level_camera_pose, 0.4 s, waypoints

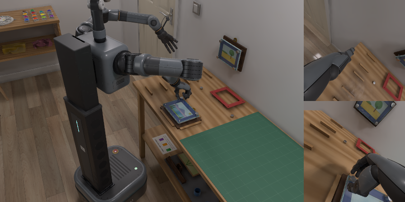R 192 1010 1340, 0 100 0, 95 0 31, 26, tips 17 25 123, 25 68 125, 6 68 124, -13 40 67. L 157 839 1675, 56 50 -67, -22 -68 -69, 27, tips 58 -103 74, 33 -140 101, 6 -153 101, -22 -144 97. Base. Camera 1867, 0 61 79, 100 0 0
R548752585500600500595500531026t500500500i500500500m500500500r500500500 L539710669556550433478432431027t500500500i500500500m500500500r500500500 B500500500

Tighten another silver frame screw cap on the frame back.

R548752585500600500557500582027t499500500 L539710669556550434478432430026t501500500i501497496m500501501
